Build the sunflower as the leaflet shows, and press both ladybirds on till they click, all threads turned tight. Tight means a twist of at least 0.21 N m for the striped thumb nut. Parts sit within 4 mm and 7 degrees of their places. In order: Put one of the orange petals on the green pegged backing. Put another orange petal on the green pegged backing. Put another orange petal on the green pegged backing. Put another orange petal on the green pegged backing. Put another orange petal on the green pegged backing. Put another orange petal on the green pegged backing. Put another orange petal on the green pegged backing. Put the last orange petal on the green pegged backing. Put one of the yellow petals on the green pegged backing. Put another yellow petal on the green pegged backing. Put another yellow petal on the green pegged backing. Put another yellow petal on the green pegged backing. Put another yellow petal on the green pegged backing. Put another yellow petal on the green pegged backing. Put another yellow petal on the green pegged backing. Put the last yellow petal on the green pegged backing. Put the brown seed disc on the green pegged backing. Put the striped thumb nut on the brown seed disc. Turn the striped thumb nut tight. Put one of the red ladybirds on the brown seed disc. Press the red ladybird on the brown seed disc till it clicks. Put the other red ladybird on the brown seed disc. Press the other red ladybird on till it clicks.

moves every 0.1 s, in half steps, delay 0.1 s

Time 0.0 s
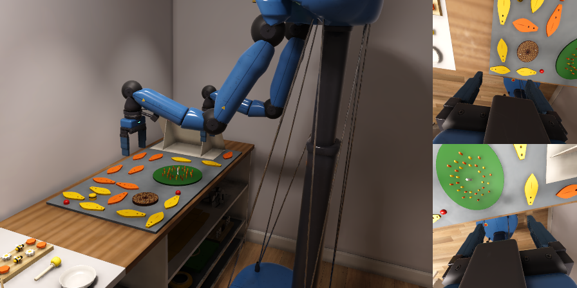C518 R496640707500600500540500592094e572592682 L428619593500600500540500592094e504584583

hold
L500498493499498502500
R502500501 L501494481498492503476
R505500503 L501490460494484508500
R508500503 L501484438491476513500
R512500503 L500478415490466518500
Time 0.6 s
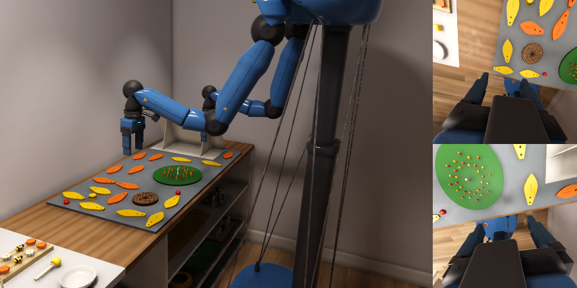C518 R497640707500600500540500592094e572592682 L428618587496600497532504595070e506585582

R517502504 L501474396490458522500
R522502503 L500472386490456525500
R527502504 L500472386492456526500
R535502502 L501470385495454525500
R542504499 L500470384495454525500
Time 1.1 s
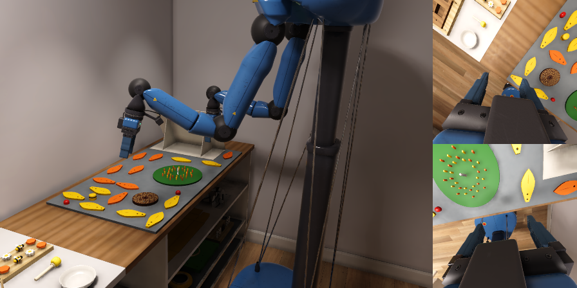C518 R502641708500600500540500592094e576593681 L428610558478596484490514598070e513588575

R548504494 L500470384496456527500
R552504492 L501470382499456526500
R558504489 L501470382502458526500
R563504485 L499470381504458527500
R566504482 L499470381504456527500
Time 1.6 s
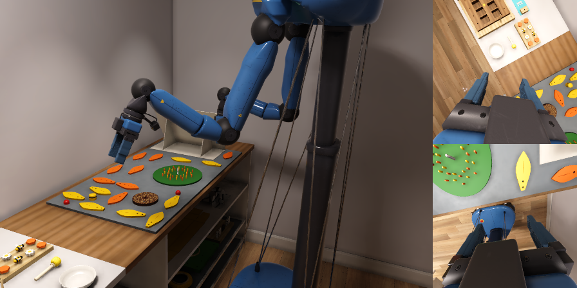C518 R517642706500600500540500592094e589594677 L428602525464589472448506585070e515588567

R566504477 L499470381506458526500
R567504476 L499470381506458526500
R567504476 L500468379508458527500
R565504476 L500468379509460526500
R562504477 L500468379510460524500
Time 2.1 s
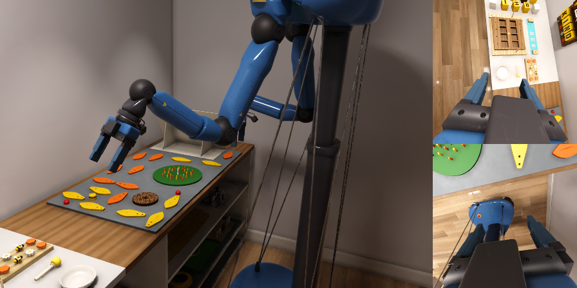C518 R535643700500600500540500592094e607592669 L428594492456581462420484557070e512585556

R556504478 L500470386511462522500
R551502479 L499474398511466522500
R543502483 L498478414509472518500
R536502486 L499482434508478513500
R524502490 L499486456504484508500
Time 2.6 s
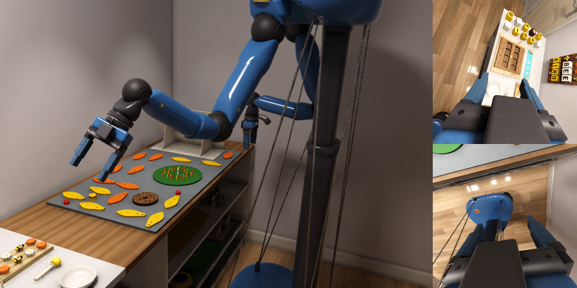C518 R549644694500600500540500592094e621587663 L428587464454577456411463527070e507577541

R514502493 L500492476502492504500
R509500497 L500498490501496503500
hold
hold
L499498502
hold
